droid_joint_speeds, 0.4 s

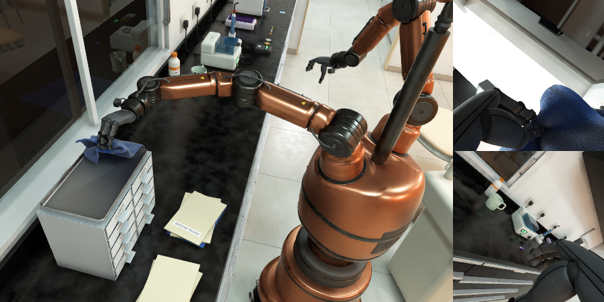R joints -52 30 -59 135 -22 -27 19, 477 -158 234, 25 3 -97, 96 8 26, 68, tips 13 -1 105, 18 79 106, 3 79 105, -10 80 102. L joints 21 73 -97 50 -3 49 85, 320 794 312, -37 57 -74, 40 -62 -67, 1, tips 14 -33 104, 19 -47 107, 4 -46 107, -11 -39 102. Torso joints 234. Camera -475 951 964, 62 -44 -65, -53 -85 8

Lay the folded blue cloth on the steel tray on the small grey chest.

[0.00, 0.00, 0.00, 0.00, 0.00, 0.00, 0.00, 0.16, 0.000, 0.000, 0.000, 0.000, 0.000, 0.000, 0.000, 0.000, 0.000, 0.000, 0.000, 0.000, 0.33, -0.08, 0.07, -0.11, 0.01, -0.26, -0.06, 1.00, 0.000, 0.000, 0.000, 0.000, 0.000, 0.000, 0.000, 0.000, 0.000, 0.000, 0.000, 0.000, 0.000]
